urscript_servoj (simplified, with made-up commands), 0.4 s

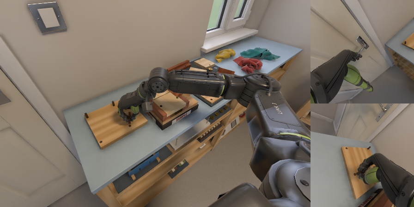R joints 77 51 -81 108 81 -51 1, 484 -114 68, 4 5 -100, 56 82 6, 3, tips 15 38 124, 24 56 125, 6 57 125, -10 41 61, -22 40 55. L joints 109 64 -72 102 83 -93 36, 480 328 318, 0 0 -100, -100 0 0, 96, tips 15 12 123, 21 -106 124, 4 -106 125, -13 -107 122, -28 -104 102. Torso joints 339. Base. Camera 96 -36 512, 65 -33 -69, -45 -89 0
right: servoj([1.3514, 0.8859, -1.4178, 1.8905, 1.4099, -0.8904, 0.0258])
right: rq_move(248)
right: set_thumb([0.015, 0.038, 0.124])
right: set_index([0.024, 0.056, 0.125])
right: set_middle([0.006, 0.057, 0.125])
right: set_ring([-0.010, 0.041, 0.061])
right: set_little([-0.022, 0.040, 0.055])
left: servoj([1.8991, 1.1239, -1.2488, 1.7751, 1.4432, -1.6313, 0.6245])
left: rq_move(0)
left: set_thumb([0.015, 0.012, 0.123])
left: set_index([0.021, -0.106, 0.124])
left: set_middle([0.004, -0.106, 0.125])
left: set_ring([-0.013, -0.107, 0.122])
left: set_little([-0.028, -0.104, 0.102])
set_torso([0.339])
set_base([0.000, 0.000, 0.0000])

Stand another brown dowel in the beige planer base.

right: servoj([1.3278, 0.8802, -1.4235, 1.8816, 1.3983, -0.8663, 0.0122])
right: rq_move(255)
right: set_thumb([0.016, 0.041, 0.123])
right: set_index([0.023, 0.055, 0.124])
right: set_middle([0.006, 0.055, 0.124])
right: set_little([-0.021, 0.041, 0.055])
set_base([0.000, 0.000, 0.0003])
